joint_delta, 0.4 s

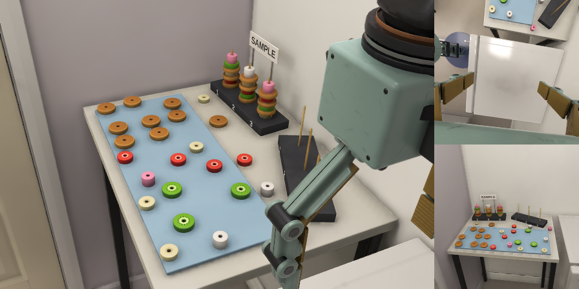R joints 98 27 116 0 37 -98, -58 -649 268, 0 0 -100, 0 -100 0, 176. Torso joints 222. Camera -300 -356 659, 73 -36 -58, -42 -91 2

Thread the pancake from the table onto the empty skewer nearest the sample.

R484505499500496521460
